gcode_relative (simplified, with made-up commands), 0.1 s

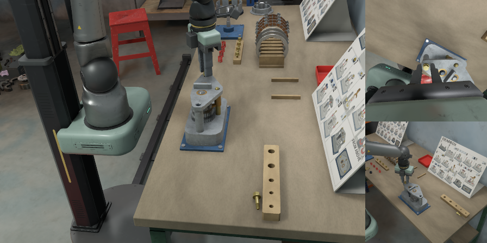R 389 -72 142, 0 1 -100, 52 -85 -1, 22. Camera 550 -1071 638, -20 81 -55, 98 18 -9

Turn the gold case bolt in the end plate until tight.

G91 G1 X0.0 Y0.0 Z0.0 A-0.2 B-0.1 C11.9 S21.7
